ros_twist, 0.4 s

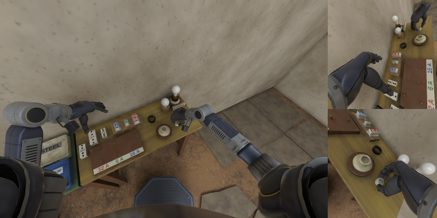R 477 -81 43, 0 0 -100, 62 78 0, 19, tips 15 29 124, 24 63 125, 6 63 125, -10 40 62, -21 40 56. L 379 300 245, 0 0 -100, -91 42 0, 96, tips 15 12 123, 21 -106 124, 4 -106 125, -13 -107 122, -28 -104 102. Base. Head 0 55. Camera 104 1 737, 56 0 -83, 0 -100 0

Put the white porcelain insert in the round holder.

right_twist: {linear: {x: -0.057, y: 0.107, z: 0.109}, angular: {x: 0.00, y: -0.01, z: 0.47}}
right_gripper: {position: 0.004}
right_thumb: {thumb_x: 0.000, thumb_y: 0.000, thumb_z: 0.000}
right_index: {index_x: 0.000, index_y: 0.000, index_z: 0.000}
right_middle: {middle_x: 0.000, middle_y: 0.000, middle_z: 0.000}
right_ring: {ring_x: 0.000, ring_y: 0.000, ring_z: -0.006}
right_little: {little_x: -0.001, little_y: -0.001, little_z: -0.005}
left_twist: {linear: {x: 0.000, y: 0.000, z: 0.000}, angular: {x: 0.00, y: 0.00, z: 0.00}}
left_gripper: {position: 0.096}
left_thumb: {thumb_x: 0.000, thumb_y: 0.000, thumb_z: 0.000}
left_index: {index_x: 0.000, index_y: 0.000, index_z: 0.000}
left_middle: {middle_x: 0.000, middle_y: 0.000, middle_z: 0.000}
left_ring: {ring_x: 0.000, ring_y: 0.000, ring_z: 0.000}
left_little: {little_x: 0.000, little_y: 0.000, little_z: 0.000}
cmd_vel: {linear: {x: 0.000, y: 0.000}, angular: {z: 0.000}}
head: {pan: 0.00, tilt: 0.00}
